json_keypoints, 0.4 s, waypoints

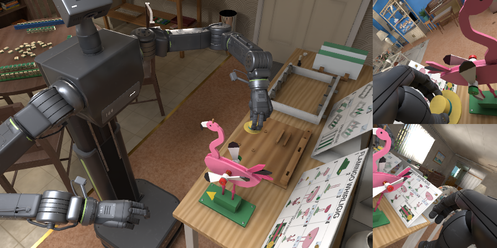R 413 -280 309, 26 41 -88, 82 38 42, 36, tips 13 15 105, 20 64 106, 5 64 105, -8 34 55, -18 32 50. L 547 166 330, 1 -9 -100, -59 80 -8, 23, tips 12 -21 104, 20 -57 105, 5 -56 105, -8 -35 47, -18 -35 43. Base. Camera 733 -494 981, -41 59 -70, 84 53 -4
{"right": {"points": [381.7, -328.3, 414.4, 389.5, -290.4, 297.4, 435.7, -268.8, 321.0], "thumb": [12.8, 14.8, 104.8], "index": [19.6, 63.7, 105.6], "middle": [5.3, 63.5, 105.4], "ring": [-8.2, 33.9, 55.2], "little": [-17.6, 32.5, 49.9]}, "left": {"points": [545.8, 177.2, 449.5, 534.5, 183.3, 328.2, 560.1, 148.5, 331.8], "thumb": [12.5, -20.7, 104.3], "index": [19.8, -56.7, 105.1], "middle": [4.9, -56.5, 105.3], "ring": [-8.4, -35.2, 47.5], "little": [-18.1, -34.6, 42.8]}, "base": [0.0, 0.0, 0.000]}

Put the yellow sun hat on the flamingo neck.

{"right": {"points": [381.8, -328.1, 414.5, 389.4, -290.3, 297.4, 436.0, -268.5, 321.2], "thumb": [13.3, 14.7, 104.8], "ring": [-8.2, 34.0, 54.9], "little": [-17.8, 32.9, 49.8]}, "left": {"points": [479.6, 73.0, 580.8, 474.3, 76.2, 460.1, 485.6, 50.3, 462.3], "thumb": [13.2, -29.1, 102.7], "index": [19.1, -52.1, 104.1], "middle": [4.9, -51.7, 103.1], "ring": [-8.5, -35.3, 47.3], "little": [-17.8, -34.6, 42.7]}, "base": [0.0, -0.1, 0.000]}
